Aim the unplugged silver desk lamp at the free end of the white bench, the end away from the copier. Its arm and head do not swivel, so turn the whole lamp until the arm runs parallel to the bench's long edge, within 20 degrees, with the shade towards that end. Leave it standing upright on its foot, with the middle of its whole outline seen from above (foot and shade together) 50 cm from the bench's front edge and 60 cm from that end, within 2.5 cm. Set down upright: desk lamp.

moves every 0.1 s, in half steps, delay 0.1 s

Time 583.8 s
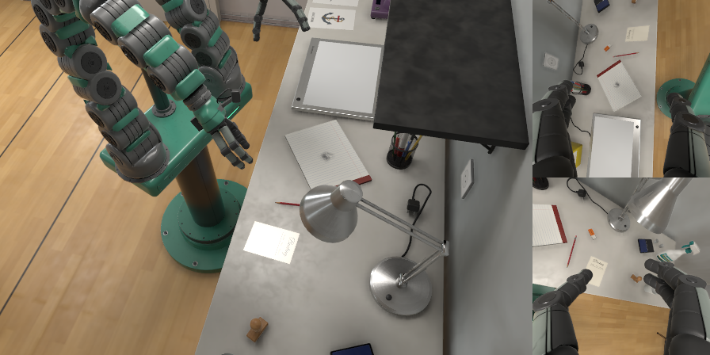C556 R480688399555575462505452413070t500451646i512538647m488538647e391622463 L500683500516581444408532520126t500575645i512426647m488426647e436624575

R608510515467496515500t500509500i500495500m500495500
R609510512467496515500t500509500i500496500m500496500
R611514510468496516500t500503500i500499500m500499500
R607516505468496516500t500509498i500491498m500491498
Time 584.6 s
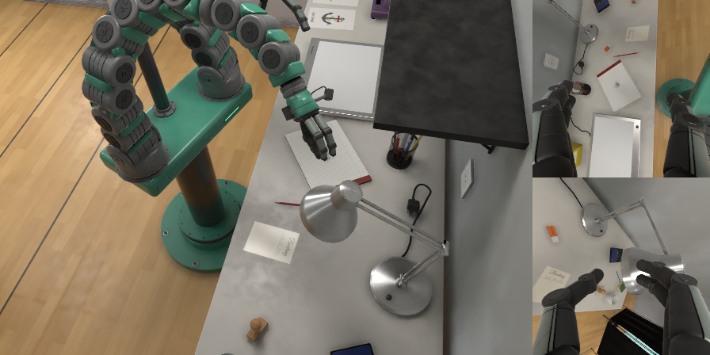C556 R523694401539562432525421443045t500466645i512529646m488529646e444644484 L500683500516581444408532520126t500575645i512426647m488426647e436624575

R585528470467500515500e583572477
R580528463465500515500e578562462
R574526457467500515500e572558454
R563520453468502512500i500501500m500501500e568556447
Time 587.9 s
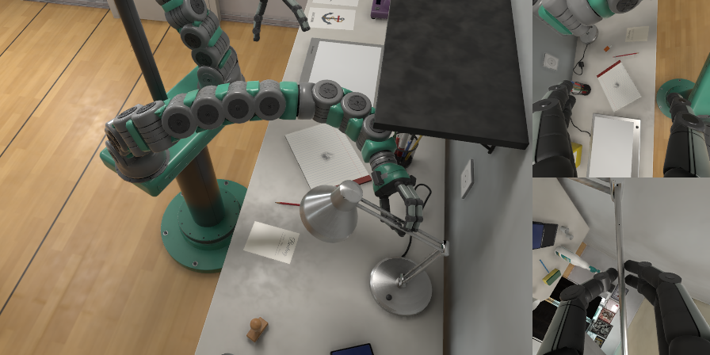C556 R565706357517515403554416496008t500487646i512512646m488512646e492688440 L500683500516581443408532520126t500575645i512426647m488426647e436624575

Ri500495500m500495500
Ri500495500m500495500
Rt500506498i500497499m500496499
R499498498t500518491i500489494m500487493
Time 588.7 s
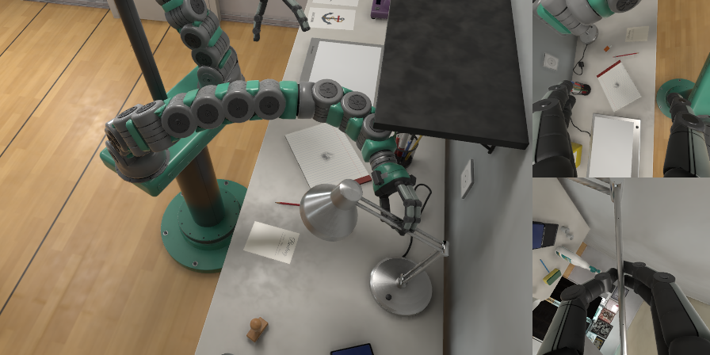C556 R565706357517516403554416496000t500489645i512504645m488506646e492688440 L500683500516581443408532520126t500575645i512426647m488426647e436624575

R498474501i500481489
R498478501
R499478503
hold
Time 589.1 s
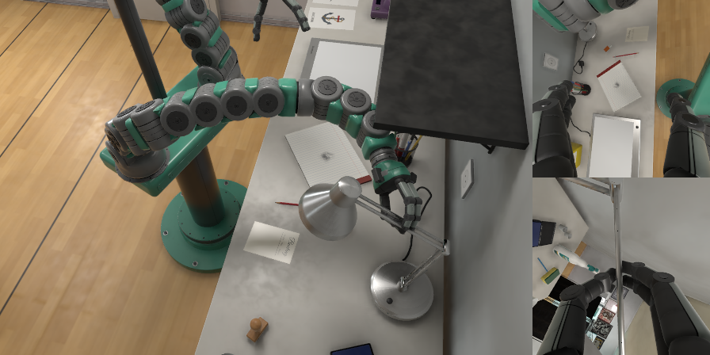C556 R564703357517516403554416496000t500488645i512503645m488505646e491686440 L500683500516581443407532520126t500575645i512426647m488426647e436624575

R499490503
hold
hold
hold
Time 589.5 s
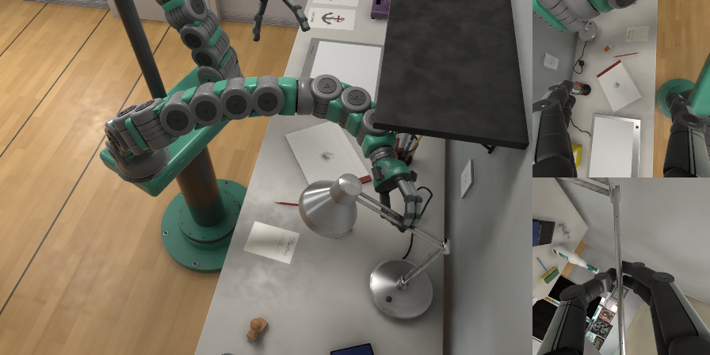C556 R564702357517516403554416496000t500488645i512503644m488505646e491685440 L500683500516581443407532520126t500575645i512426647m488426647e436624575

hold
hold
hold
hold
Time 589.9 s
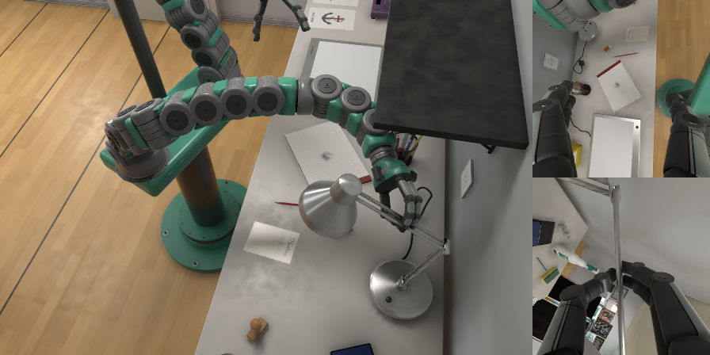C556 R564702357517516403554416496000t500488645i512503645m488505646e491685440 L500683500516581443407532520126t500575645i512426647m488426647e436624575

hold
hold
R499492503500496500500
R499492503500490500500
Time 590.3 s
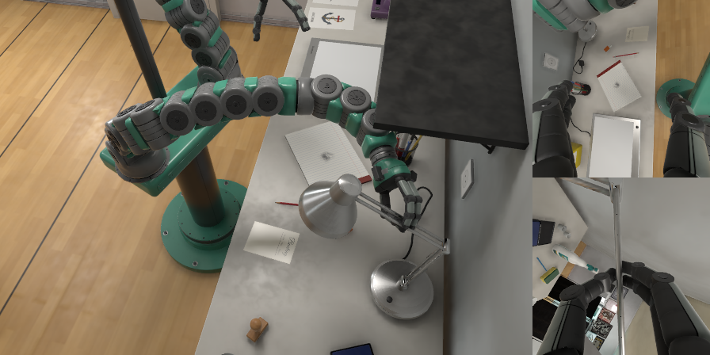C556 R564702357517515403554416496000t500488645i512503645m488505646e491685440 L500683500516581443407532520126t500575645i512426647m488426647e436624575

R497492503501484502500
R493494505501476502500
R494494507503470501500
R491492504505466502500
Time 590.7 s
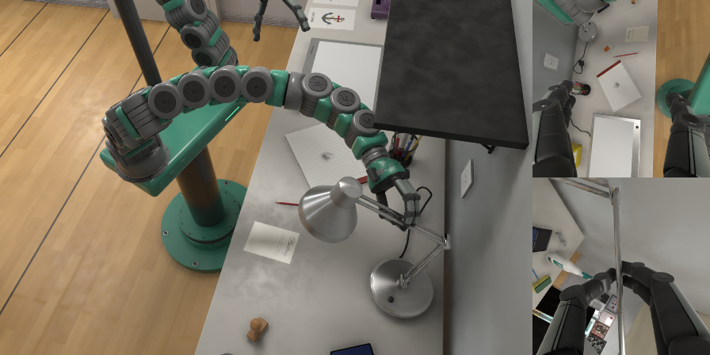C556 R565702358529516406554416503000t500488645i512503645m488505645e485679444 L500683500516581443407532520126t500575645i512426647m488426647e436624575

R493492505506464504500
R494492507506464504500
R498494507505464502500
R500492504504464500500
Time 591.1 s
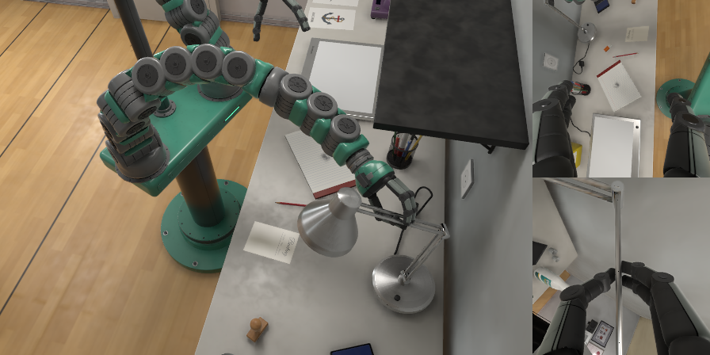C556 R565702360555521419554417515000t500487645i512503645m488505645e476671449 L500683500516581443407532520126t500575645i512426647m488426647e436624575

R499494503503462501500
R500492504501462502500
R503500501503464501500e477516472
R505496502501464497500e482508464
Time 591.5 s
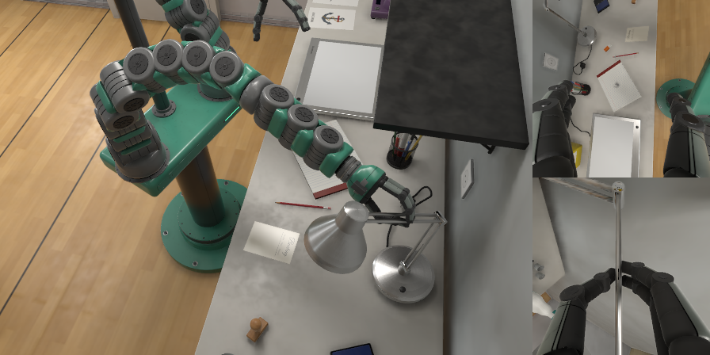C556 R566702361575523438549418528000t500487645i512503645m488504645e469672447 L500683500516581443407532520126t500575645i512426647m488426647e436624575

R505492502499464496500e486498456
R507488502498464494500e488486445
R509492501498462494500e490476429
R511492502498462494500e490472416
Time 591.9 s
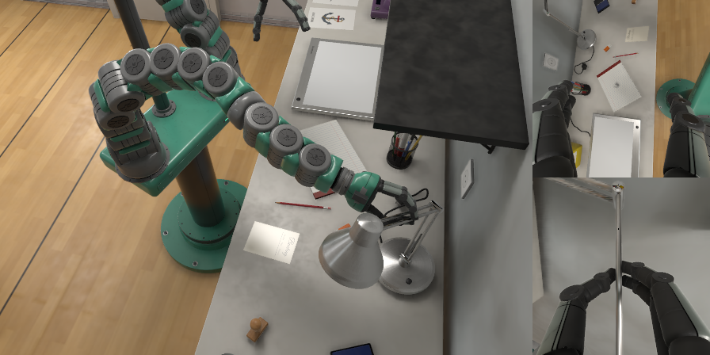C556 R568702362589521460538417541000t500487645i512503645m488504645e466673438 L500683500516581443407532520126t500575645i512426647m488426647e436624575

R515492505500462494500e490482412
R517490504500462494500e489494408
R516494503500462496500e487504402
R517490504500464496500e487510402
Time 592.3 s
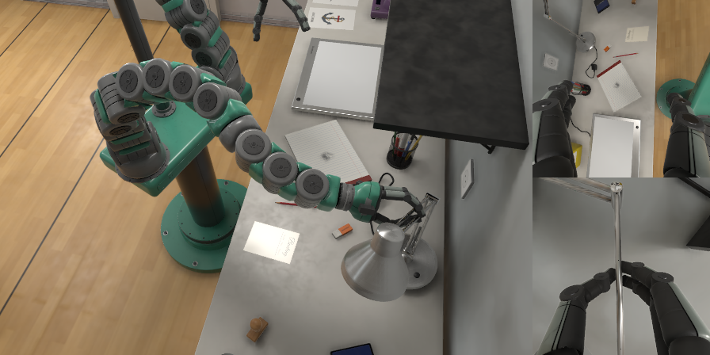C556 R572702364597518486523416550000t500487645i512502645m488504645e463670420 L500683500516581443408532520126t500575645i512426647m488426647e436624575

R513494501500468496500e488516411
R511496502500474496500
R506500500501482497500
R506502498501490497500
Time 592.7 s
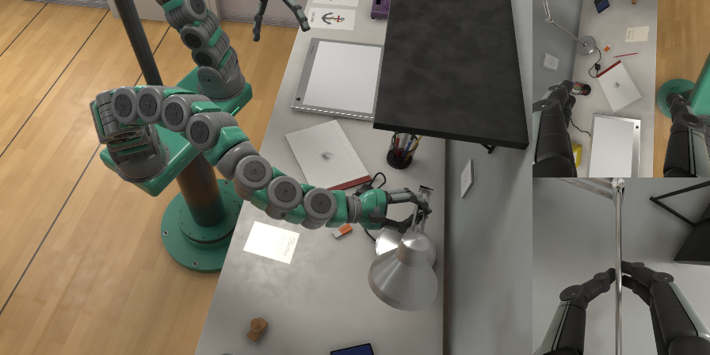C556 R575704366598517508511416554000t500487645i512503645m488504645e461673402 L500683500516581443408532520126t500575645i512426647m488426647e436624575

R509502496500496500500
R514502497
R514500497501500502500
R512502498501500504500
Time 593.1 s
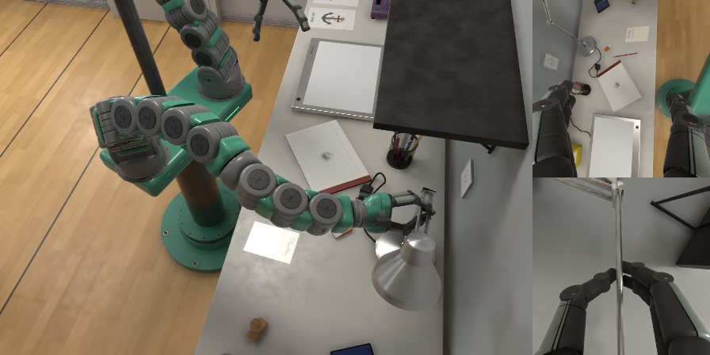C556 R578705366598518510510416554000t500487645i512503645m488505645e461676397 L500683500516581443408532520126t500575645i512426647m488426647e436624575

R510502498
R506500500499500503500
R502500499
hold
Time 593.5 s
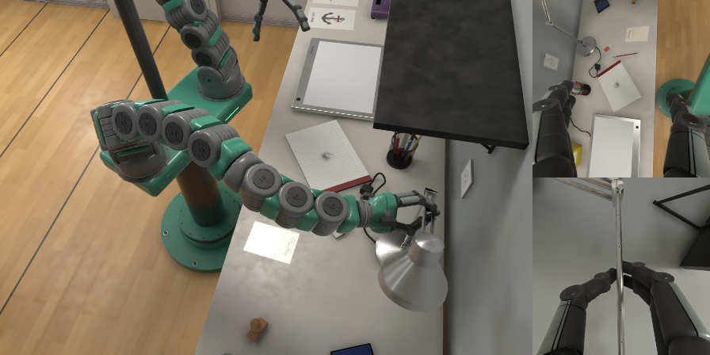C556 R580706365597521511512416553000t500488645i512503645m488505646e462676395 L500683500516581443408532520126t500575645i512426647m488426647e436624575

hold
hold
hold
hold
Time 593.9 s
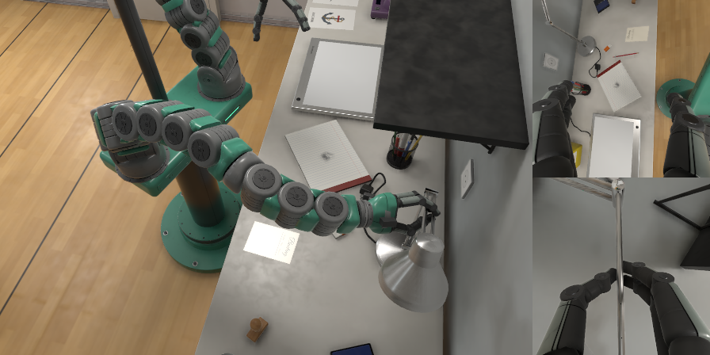C556 R580706365597521510512416554000t500488645i512504645m488505646e462676394 L500683500516581443408532520126t500575645i512426647m488426647e436624575

hold
hold
hold
hold
